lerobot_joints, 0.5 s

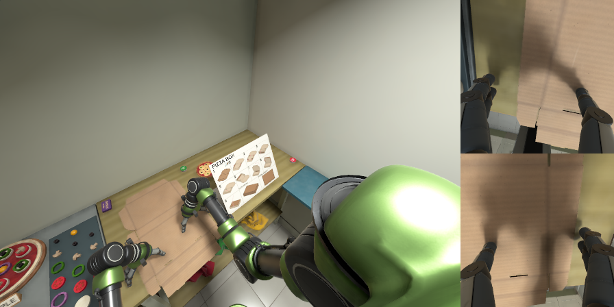R joints -5 16 86 36 -103 92, 550 -125 881, 2 -8 -100, 20 -98 8, 126, tips 0 -76 145, 12 74 147, -12 74 147. L joints -6 0 106 33 -92 114, 470 132 883, 0 9 -100, 22 -97 -9, 126, tips 0 73 146, 12 -74 147, -12 -74 147. Torso joints 686. Base. Head -33 41. Camera 102 -45 1699, 63 -41 -66, -54 -84 0
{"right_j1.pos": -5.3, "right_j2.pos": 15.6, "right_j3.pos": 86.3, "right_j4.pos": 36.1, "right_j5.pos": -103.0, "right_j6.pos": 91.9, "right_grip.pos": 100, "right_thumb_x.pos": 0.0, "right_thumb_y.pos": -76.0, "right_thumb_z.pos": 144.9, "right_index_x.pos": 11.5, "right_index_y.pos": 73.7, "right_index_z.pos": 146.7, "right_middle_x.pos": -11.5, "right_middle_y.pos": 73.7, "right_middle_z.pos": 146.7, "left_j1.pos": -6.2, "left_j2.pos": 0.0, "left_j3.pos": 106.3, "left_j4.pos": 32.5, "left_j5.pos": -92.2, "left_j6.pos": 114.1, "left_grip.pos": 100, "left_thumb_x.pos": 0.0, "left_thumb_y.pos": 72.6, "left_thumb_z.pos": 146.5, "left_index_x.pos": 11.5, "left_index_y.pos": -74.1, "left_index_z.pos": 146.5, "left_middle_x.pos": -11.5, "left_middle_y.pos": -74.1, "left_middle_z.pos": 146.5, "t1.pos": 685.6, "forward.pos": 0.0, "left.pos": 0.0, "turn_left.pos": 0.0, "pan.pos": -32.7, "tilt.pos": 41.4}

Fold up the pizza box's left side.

{"right_j1.pos": -5.8, "right_j2.pos": 19.3, "right_j3.pos": 84.0, "right_j4.pos": 34.3, "right_j5.pos": -104.0, "right_j6.pos": 93.0, "right_grip.pos": 97, "right_thumb_x.pos": 0.0, "right_thumb_y.pos": -66.1, "right_thumb_z.pos": 148.5, "right_index_x.pos": 11.5, "right_index_y.pos": 73.6, "right_index_z.pos": 146.8, "right_middle_x.pos": -11.5, "right_middle_y.pos": 73.6, "right_middle_z.pos": 146.8, "left_j1.pos": -7.0, "left_j2.pos": -0.6, "left_j3.pos": 109.7, "left_j4.pos": 31.3, "left_j5.pos": -96.3, "left_j6.pos": 114.9, "left_grip.pos": 100, "left_thumb_x.pos": 0.0, "left_thumb_y.pos": 69.7, "left_thumb_z.pos": 147.3, "left_index_x.pos": 11.5, "left_index_y.pos": -74.1, "left_index_z.pos": 146.5, "left_middle_x.pos": -11.5, "left_middle_y.pos": -74.1, "left_middle_z.pos": 146.5, "t1.pos": 685.1, "forward.pos": -0.1, "left.pos": 0.0, "turn_left.pos": 0.0, "pan.pos": -32.7, "tilt.pos": 41.4}
